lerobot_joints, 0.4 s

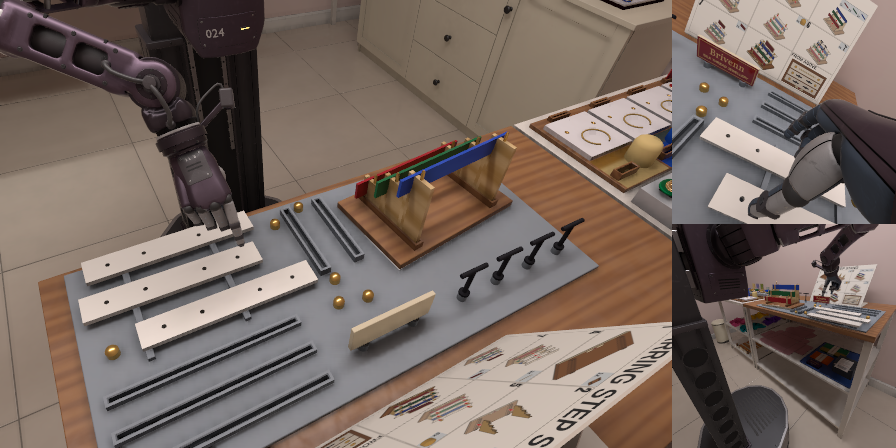R joints 113 53 -125 112 60 -46 86, 538 -168 926, 3 23 -97, 99 -11 1, 48, tips 13 -3 105, 13 80 105, 5 37 62, -8 34 55, -18 33 50. Torso joints 601. Base. Camera 988 -300 1399, -57 40 -72, 51 86 8
{"j1.pos": 113.5, "j2.pos": 52.6, "j3.pos": -124.5, "j4.pos": 112.5, "j5.pos": 60.1, "j6.pos": -46.3, "j7.pos": 85.7, "grip.pos": 60, "thumb_x.pos": 13.1, "thumb_y.pos": -2.6, "thumb_z.pos": 104.8, "index_x.pos": 13.0, "index_y.pos": 80.2, "index_z.pos": 105.4, "middle_x.pos": 5.2, "middle_y.pos": 36.7, "middle_z.pos": 62.0, "ring_x.pos": -8.1, "ring_y.pos": 33.7, "ring_z.pos": 55.4, "little_x.pos": -18.1, "little_y.pos": 32.7, "little_z.pos": 49.8, "t1.pos": 601.2, "forward.pos": 0.0, "left.pos": 0.0, "turn_left.pos": 0.0}

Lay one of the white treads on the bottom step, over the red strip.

{"j1.pos": 104.2, "j2.pos": 69.9, "j3.pos": -123.2, "j4.pos": 108.3, "j5.pos": 68.9, "j6.pos": -30.2, "j7.pos": 61.4, "grip.pos": 60, "thumb_x.pos": 13.0, "thumb_y.pos": -2.5, "thumb_z.pos": 104.9, "index_x.pos": 13.0, "index_y.pos": 80.4, "index_z.pos": 105.4, "middle_x.pos": 5.2, "middle_y.pos": 36.7, "middle_z.pos": 62.1, "ring_x.pos": -8.2, "ring_y.pos": 33.7, "ring_z.pos": 55.6, "little_x.pos": -18.2, "little_y.pos": 32.7, "little_z.pos": 50.1, "t1.pos": 601.3, "forward.pos": 0.0, "left.pos": 0.0, "turn_left.pos": 0.0}
